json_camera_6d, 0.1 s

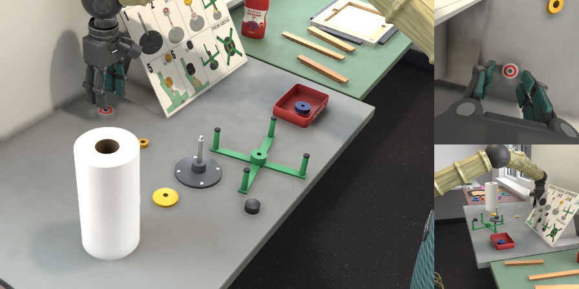R -254 -118 1291, -9 78 61, -53 48 -69, 53. Camera 779, 9 -78 -62
{"arm": {"position": [-0.254, -0.118, 1.291], "rotation": [0.840, 0.392, -0.375, -0.534, 0.481, -0.695], "gripper": 0.053}}

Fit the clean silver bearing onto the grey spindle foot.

{"arm": {"position": [-0.254, -0.107, 1.293], "rotation": [0.840, 0.392, -0.375, -0.535, 0.481, -0.695], "gripper": 0.053}}
